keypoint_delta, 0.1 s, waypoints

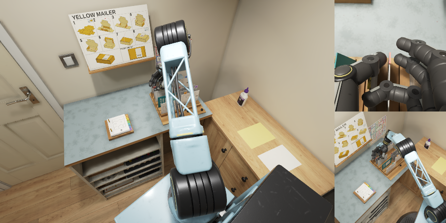R -83 768 895, -61 76 -21, -34 -1 94, 12, tips 0 -18 176, 30 19 178, 0 17 178, -30 -25 119. Camera 906, 0 76 65, 100 0 0

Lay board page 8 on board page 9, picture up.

R500500500496499511504500488t500514496i500500500m500483493r500500500
